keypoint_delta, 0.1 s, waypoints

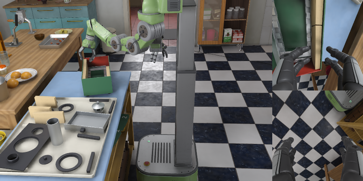R 147 980 2288, 0 100 -1, -76 0 -65, 126, tips 18 -74 147, 18 74 147, -18 74 147, -18 -74 147. L -405 803 1936, -30 95 -5, -95 -30 -13, 45, tips 18 31 146, 18 -30 146, -18 -30 147, -18 30 147. Base. Camera 1756, -3 49 87, 100 5 0

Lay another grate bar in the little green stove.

R500499499i500500500m500500500r500500500 L460479430504502486513501500t500502500i500497500m500497500r500502500 B500500500
